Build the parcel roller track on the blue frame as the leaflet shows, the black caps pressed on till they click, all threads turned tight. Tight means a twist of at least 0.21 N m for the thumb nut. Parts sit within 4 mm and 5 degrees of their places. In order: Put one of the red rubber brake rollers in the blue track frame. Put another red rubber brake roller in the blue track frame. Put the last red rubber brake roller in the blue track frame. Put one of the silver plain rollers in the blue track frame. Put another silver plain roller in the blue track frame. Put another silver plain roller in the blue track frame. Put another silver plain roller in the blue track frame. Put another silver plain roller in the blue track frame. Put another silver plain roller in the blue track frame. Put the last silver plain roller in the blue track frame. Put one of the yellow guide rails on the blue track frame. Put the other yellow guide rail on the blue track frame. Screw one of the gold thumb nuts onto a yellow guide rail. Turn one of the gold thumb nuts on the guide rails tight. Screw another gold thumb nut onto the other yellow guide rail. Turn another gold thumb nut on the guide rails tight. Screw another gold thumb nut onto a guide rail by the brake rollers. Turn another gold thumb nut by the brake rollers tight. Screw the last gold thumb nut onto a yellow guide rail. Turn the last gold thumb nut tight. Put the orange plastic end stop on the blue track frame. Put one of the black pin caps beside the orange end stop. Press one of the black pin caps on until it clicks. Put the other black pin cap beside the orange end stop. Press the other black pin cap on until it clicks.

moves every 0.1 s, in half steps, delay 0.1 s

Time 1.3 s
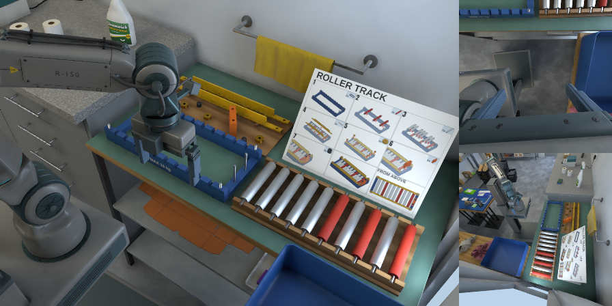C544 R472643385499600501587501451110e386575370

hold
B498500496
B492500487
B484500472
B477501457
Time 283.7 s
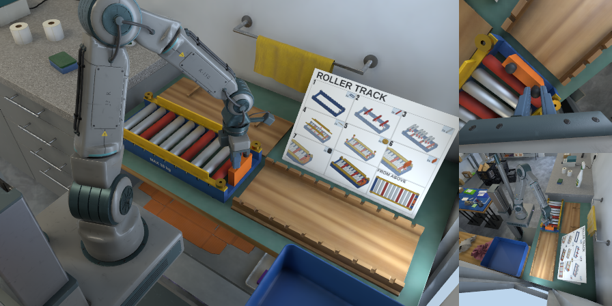C544 R506700446500600500527500404017e446581426

R500512500
R500512500
R500508500
hold
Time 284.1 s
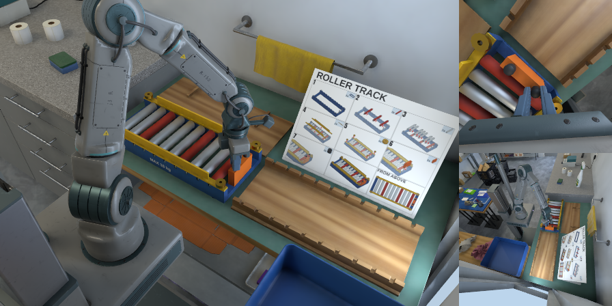C544 R506702446500600500526500404017e447582427

hold
R500502500500500500510
R500502500500500500507
hold
hold
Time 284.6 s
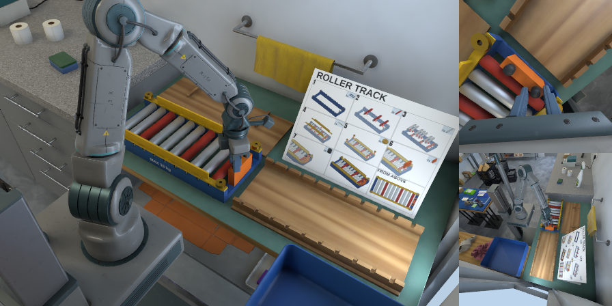C544 R506703446500600500526500404024e447582428

R500492500
R500478500
R500474500
R499480498
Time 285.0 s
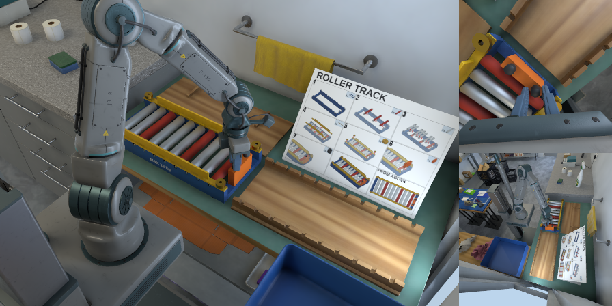C544 R506700446500600500526500404024e446581425

R500490500
hold
hold
R500500500500500500476
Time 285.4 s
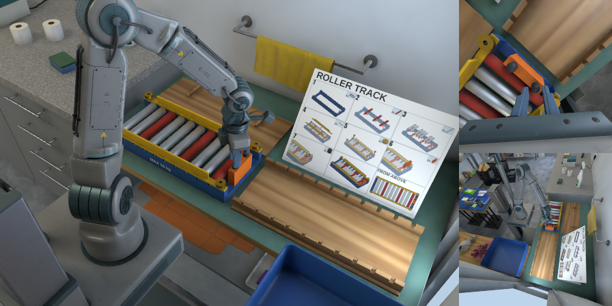C544 R506698446500600500526500404024e445580424

hold
hold
hold
R500502500
R500506500
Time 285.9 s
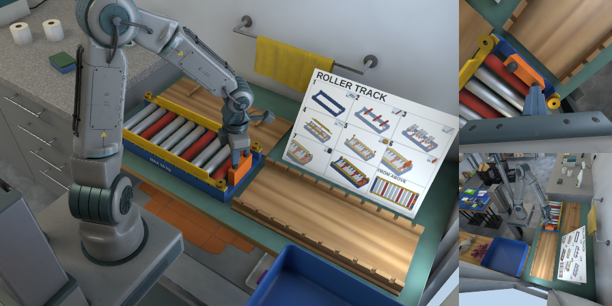C544 R506698446500600500526500404000e445580424

R500512500
R500516500
R500518500
R500524500
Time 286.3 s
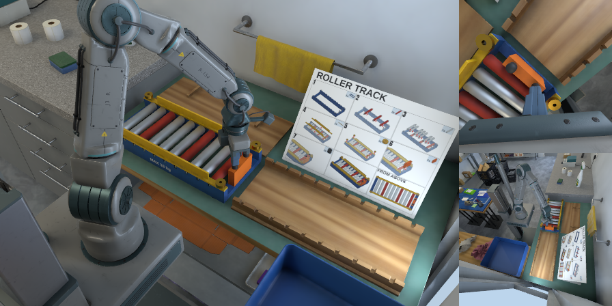C544 R506700446500600501526501404000e446581425

R500530500
R500532500
hold
hold
R500522500
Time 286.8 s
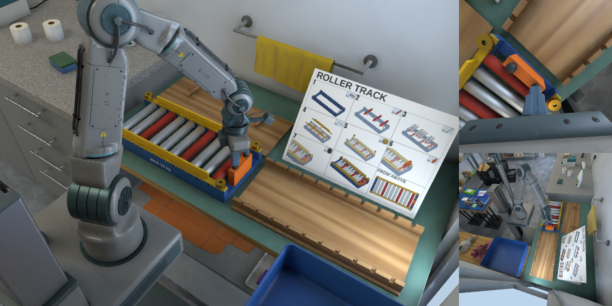C544 R506700446500600501526501404000e446581426

R499510498498500501540
R496490495500500500540
R490466490500500500540
R474436480500500500540
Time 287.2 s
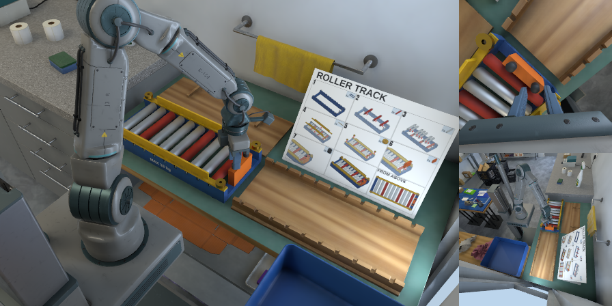C544 R506698446500600501526501404040e446581424

R457422468500500500540
R447418458
R443420453
R446428453
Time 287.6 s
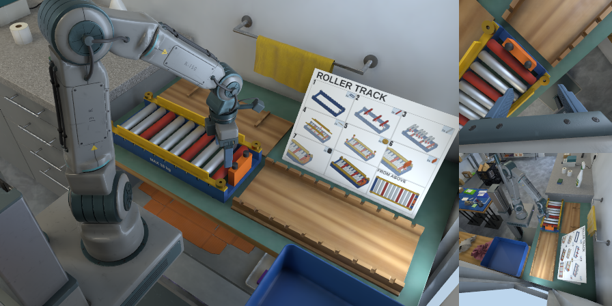C544 R495681437500600501527501404080e440573390

R450436458
R464452470
R475470481
R489488493
